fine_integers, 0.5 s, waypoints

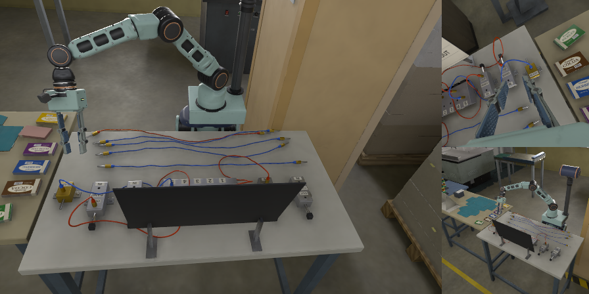R 466 -489 1122, 48 5 -88, -14 -98 -13, 40. Base. Camera 1202 -153 1809, -72 14 -68, 11 99 9
46577,-48867,112182,-29440,2522,-7443,4006,0,0,0

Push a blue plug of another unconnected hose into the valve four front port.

44257,-29983,113016,-27936,6507,-3484,4006,-2,5,1
